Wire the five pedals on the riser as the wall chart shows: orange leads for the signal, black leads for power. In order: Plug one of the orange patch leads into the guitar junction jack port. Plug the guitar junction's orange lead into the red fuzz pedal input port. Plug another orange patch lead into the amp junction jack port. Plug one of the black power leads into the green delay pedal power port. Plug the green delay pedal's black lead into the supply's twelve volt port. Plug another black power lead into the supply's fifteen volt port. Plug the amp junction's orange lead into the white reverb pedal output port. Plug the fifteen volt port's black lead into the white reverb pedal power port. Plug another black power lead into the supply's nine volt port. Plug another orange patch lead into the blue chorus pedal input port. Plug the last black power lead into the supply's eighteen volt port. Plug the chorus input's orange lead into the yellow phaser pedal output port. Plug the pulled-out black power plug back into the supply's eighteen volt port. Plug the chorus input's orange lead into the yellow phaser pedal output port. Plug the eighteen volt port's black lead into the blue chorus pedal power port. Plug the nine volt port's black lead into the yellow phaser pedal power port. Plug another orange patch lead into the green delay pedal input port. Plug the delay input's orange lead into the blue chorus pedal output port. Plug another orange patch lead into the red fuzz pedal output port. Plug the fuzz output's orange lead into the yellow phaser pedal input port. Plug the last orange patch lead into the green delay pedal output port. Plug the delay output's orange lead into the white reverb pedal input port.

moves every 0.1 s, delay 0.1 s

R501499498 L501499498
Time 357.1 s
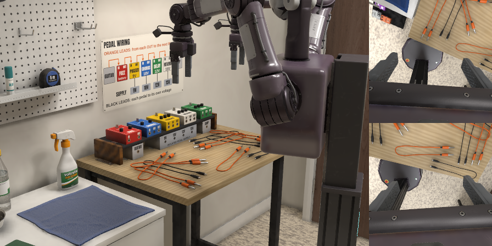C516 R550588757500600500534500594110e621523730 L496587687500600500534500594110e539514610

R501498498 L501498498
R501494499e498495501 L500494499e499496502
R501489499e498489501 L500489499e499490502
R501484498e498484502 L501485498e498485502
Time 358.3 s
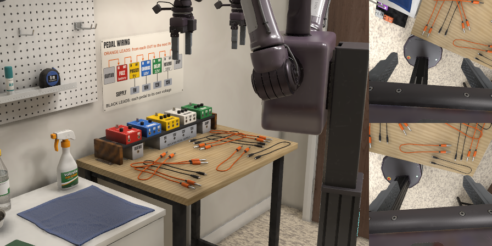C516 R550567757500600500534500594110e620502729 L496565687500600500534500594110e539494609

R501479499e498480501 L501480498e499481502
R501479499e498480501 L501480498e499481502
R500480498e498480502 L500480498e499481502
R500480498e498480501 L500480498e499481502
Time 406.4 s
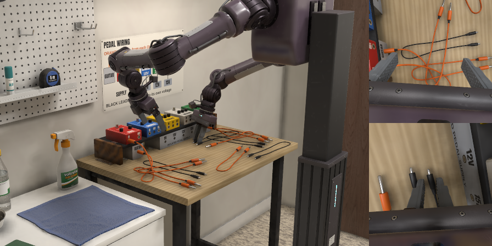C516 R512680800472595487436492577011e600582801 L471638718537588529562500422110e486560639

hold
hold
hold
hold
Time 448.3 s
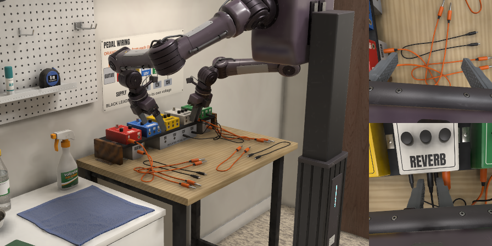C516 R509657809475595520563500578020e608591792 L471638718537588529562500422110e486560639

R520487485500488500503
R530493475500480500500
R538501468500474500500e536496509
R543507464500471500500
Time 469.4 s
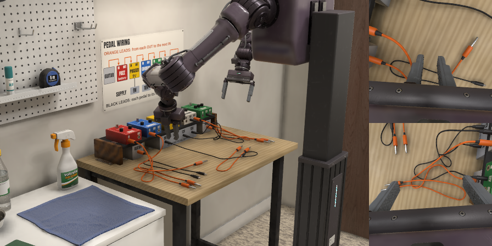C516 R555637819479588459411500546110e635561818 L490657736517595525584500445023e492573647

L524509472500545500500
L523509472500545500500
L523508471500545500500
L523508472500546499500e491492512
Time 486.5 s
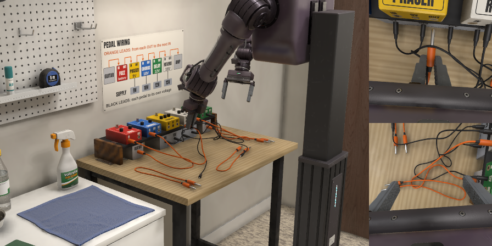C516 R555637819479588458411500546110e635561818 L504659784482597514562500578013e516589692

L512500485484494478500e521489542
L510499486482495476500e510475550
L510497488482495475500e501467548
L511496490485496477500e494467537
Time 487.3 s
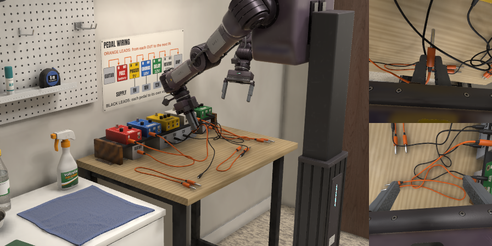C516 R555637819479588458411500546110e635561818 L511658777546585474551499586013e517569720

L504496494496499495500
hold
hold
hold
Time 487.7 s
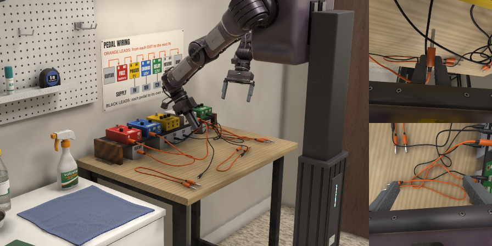C516 R555637820479588458411500546110e635561818 L512658777549582472551499586013e516567721

hold
hold
hold
hold
L502497495
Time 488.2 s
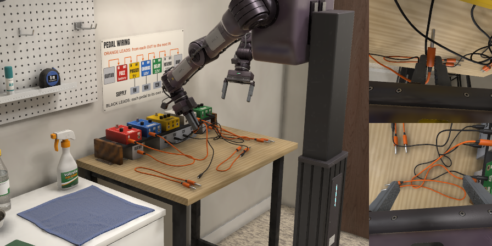C516 R555637820479588458411500546110e635561818 L512658776549582472550500586013e516567721

L502497495499499499507
L503499494
L504501492500500501500
L505506490
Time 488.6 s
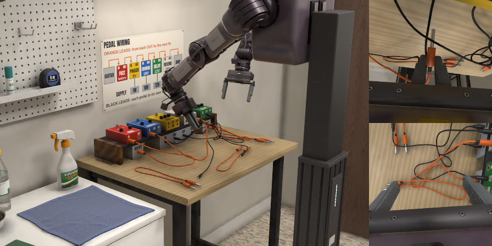C516 R555637820479588458411500546110e635561818 L512659775549582472550500586013e516568720

L506510490501500502500
L507511489502500504500e506515492
L508512489503500506500e507518489
L509512488505501509500
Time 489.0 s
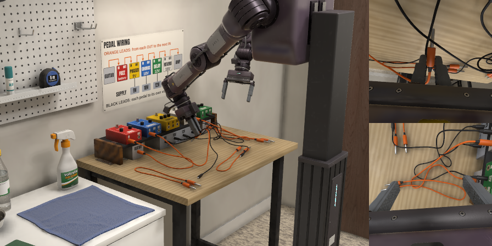C516 R555637820479588458411500546110e635561818 L514665773543586474550501586013e519574717

L510510487507502512500
L512509485509502515500e518533470
L514509484510502516500
L516509483510503516500
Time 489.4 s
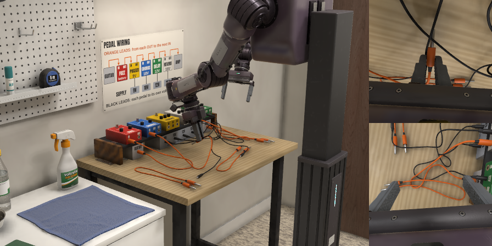C516 R554638820479588458411500546110e635561818 L516669770520597487553500585013e527590702

L518510483509503516500
R502498497 L514507488511502517500
L510506492512503516500
L507506494510503512500
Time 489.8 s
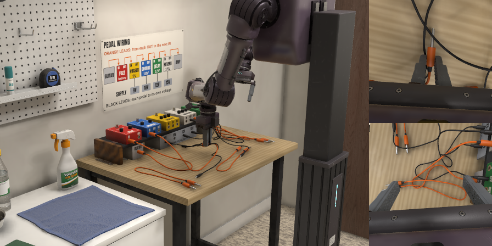C516 R556637819478588458411500546110e635561818 L523672764494600503557501582013e525597680

L505504496507502508500
L504501497504501505500
hold
hold
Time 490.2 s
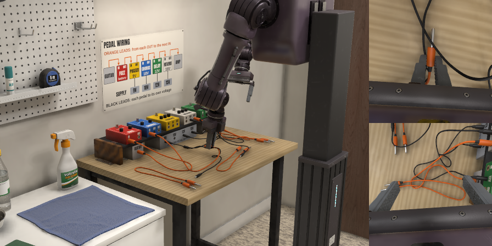C516 R555637820479588458411500546110e635561818 L525674763486599510558501581013e520596675

hold
hold
hold
hold
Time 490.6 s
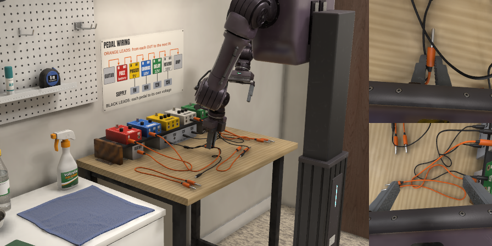C516 R555637820479588458411500546110e635561818 L525674763486599510558501581013e520596675

hold
hold
hold
hold
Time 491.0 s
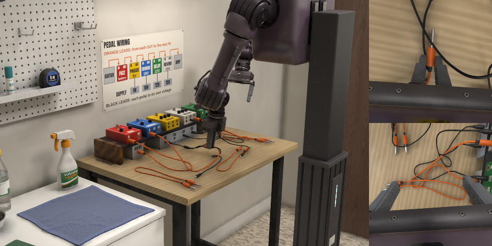C516 R555637820479588458411500546110e635561818 L525674763486599510558501581013e520596675

L500500498500502500490
L498500497501509500500
L496501495502518501500
L495502492503531502500
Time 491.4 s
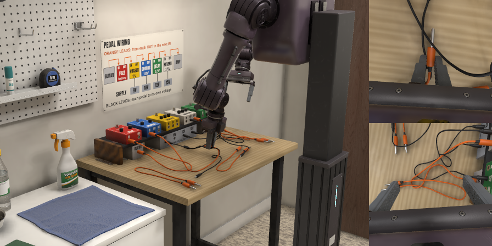C516 R555637820479588458411500546110e635561818 L524674762487598513570500572013e517595673

L493502489504541503500
L493502488505546502500
L494504487505547501500
L495506488505542500500
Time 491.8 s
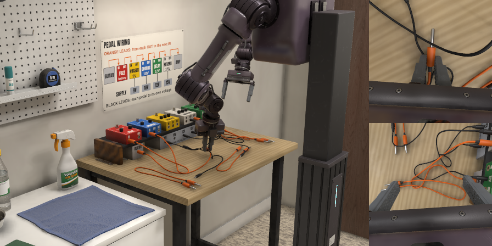C516 R555637819479588458411500546110e635561818 L521676757497597526599500512013e502586667

L497507490504534499500e482485497
L498507493503521499500e490491502
L499506497501509500513
L500503498500503500500
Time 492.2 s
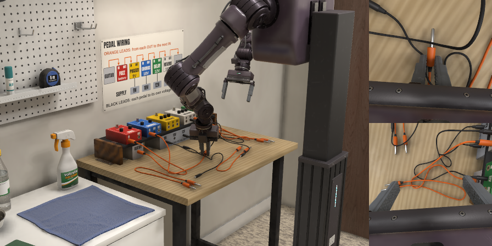C516 R555637820479588458411500546110e635561818 L520679754507595529597500476013e497582666

hold
hold
hold
hold
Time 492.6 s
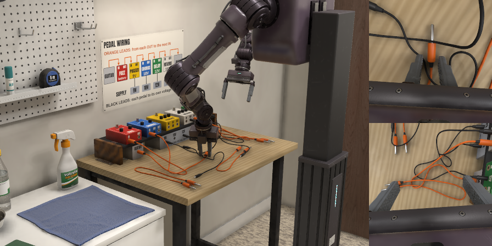C516 R555637820479588458411500546110e635561818 L520679754508595529597499476026e497582666

L500499499
L500496499
L500492499
L500486498
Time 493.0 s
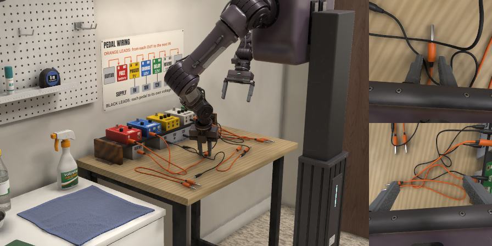C516 R555637820479588458411500546110e635561818 L520678754508595529597499476026e496581665

L499481497
L499478495
L499478493
L499482493
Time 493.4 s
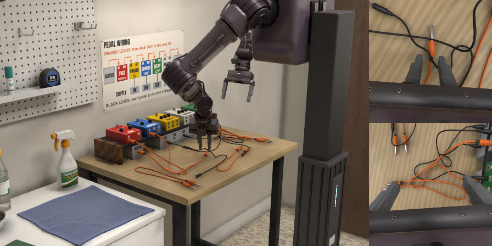C516 R555637820479588458411500546110e635561818 L519668753508595529597500476026e494579662

L499488494
L500494497
hold
hold
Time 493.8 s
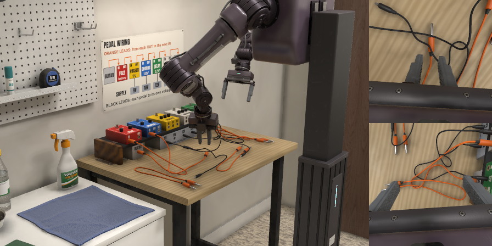C516 R555637819479588458411500546110e635561818 L519665752508595529597499476026e493578660

L497500504500493500497
L494500510500485500500
L489500518500474501500
L484500525500464501500
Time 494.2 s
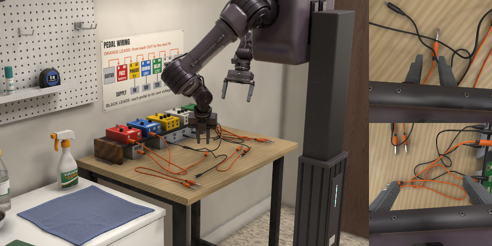C516 R555637819479588458411500546110e635561818 L516666757500595530600500499026e496581663

L481499529500458500500e516515526
L481500530501456501500
L481500529501457501500
L483500525500460500500
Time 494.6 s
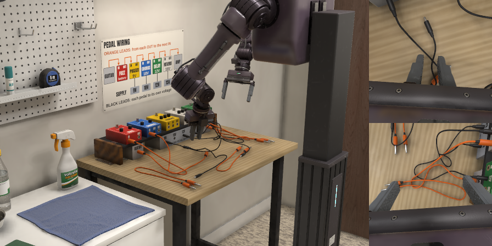C516 R555637820479588458411500546110e635561818 L507666770482595524580500561023e505588675

L488499517500470501500
L493499510500481501500
L496499504500491500500
hold
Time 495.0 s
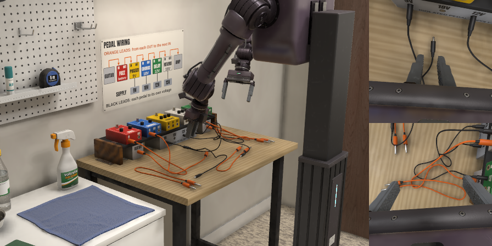C516 R555637820479588458411500546110e635561818 L504666776475595516556501583023e511590683

L500499498
hold
L500501499
L498508503501500501500
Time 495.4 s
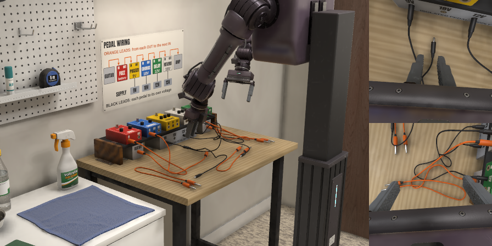C516 R555637819479588458411500546110e635561818 L503666776475595516556501583023e511590683

L496516506
L495524506501499500500
L494526506e501494517
L496521503
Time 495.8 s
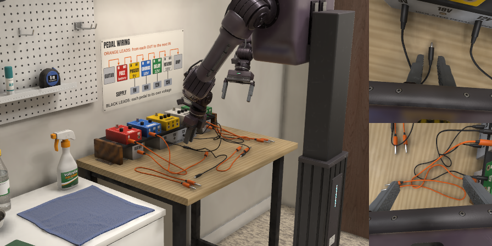C516 R555637820479588458411500546110e635561818 L501676779474595517555500584023e511588689

L498512500
L501505498
L501501498
hold
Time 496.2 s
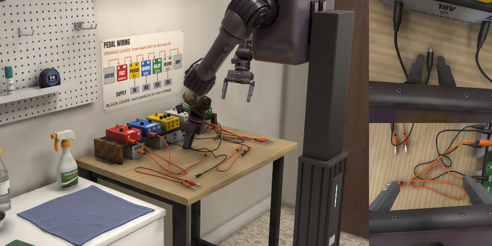C516 R555637819479588458411500546110e635561818 L501680780474595517555500584023e512588691

L500499498501500500477
hold
hold
hold
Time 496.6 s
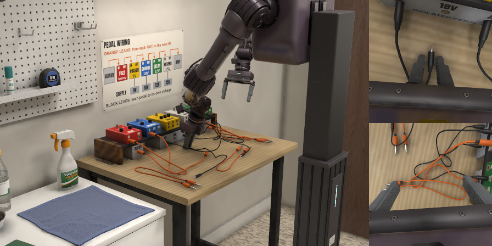C516 R555637820479588458411500546110e635561818 L501680780474595518555499584010e512588690

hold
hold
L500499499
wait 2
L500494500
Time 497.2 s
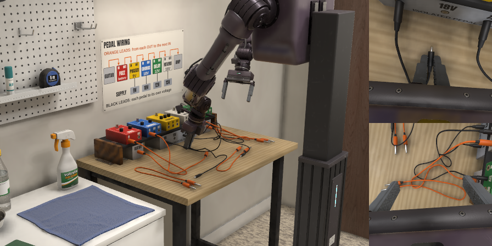C516 R555637820479588458411500546110e635561818 L501680780474595518555499584010e512588690

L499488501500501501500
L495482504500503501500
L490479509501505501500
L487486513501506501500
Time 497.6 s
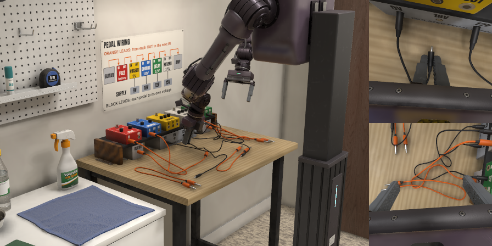C516 R555637819479588458411500546110e635561818 L498673782474594520559500581010e510587690

L487495513501506501500
L491502509
L495505504500501501500
L498504500
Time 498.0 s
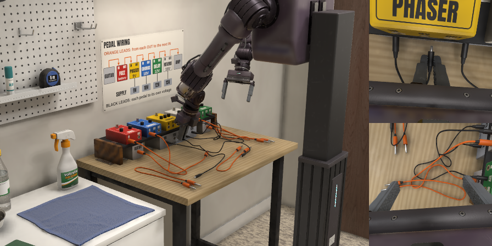C516 R555637820479588458411500546110e635561818 L494673787474594521563500578010e509585695

hold
L500499498501500500500
hold
hold
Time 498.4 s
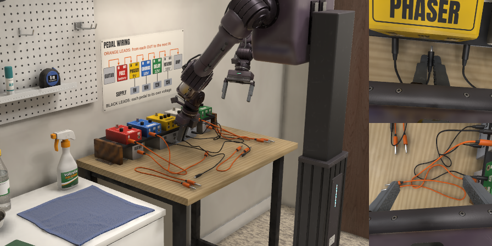C516 R555637819479588458411500546110e635561818 L494674787473594522563500578010e509585694

hold
hold
L499499500499501499500
L498499501498501498500
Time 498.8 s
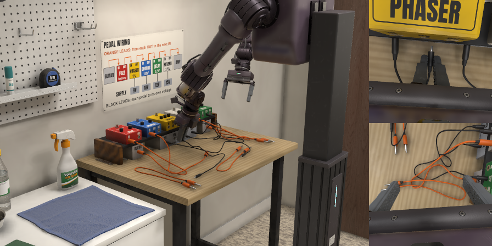C516 R555637820479588458411500546110e635561818 L494674787474594521564500577010e510584695

L497499502499500498500
L496499502
L495498502
L496498503
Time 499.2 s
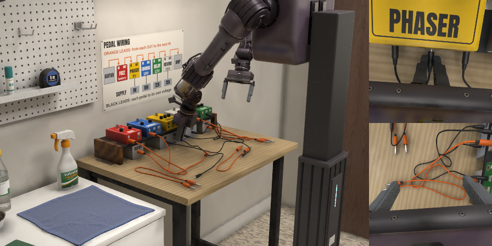C516 R555637819479588458411500546110e635561818 L492674788476595520564500577010e510583698

L494498504
L493498505501500501500
L492498506
L491498507
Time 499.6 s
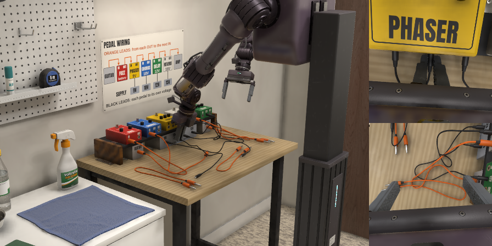C516 R555637819478588458411500546110e634561818 L492674789476595519564501577010e511583700

L491498508
L490498508
hold
L494498505
